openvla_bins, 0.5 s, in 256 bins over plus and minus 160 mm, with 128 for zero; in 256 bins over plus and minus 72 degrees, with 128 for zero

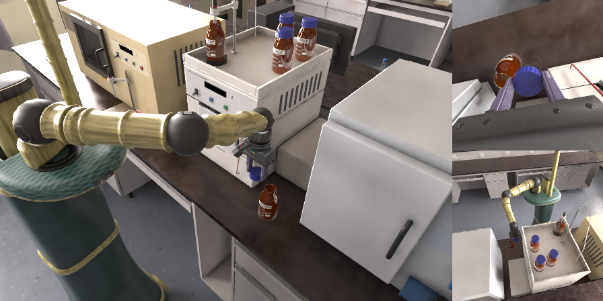R 105 76 1091, 1 76 65, -71 -46 54, 51. Camera 951, -1 -76 -65

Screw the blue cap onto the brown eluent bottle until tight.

135 129 127 128 125 125 95
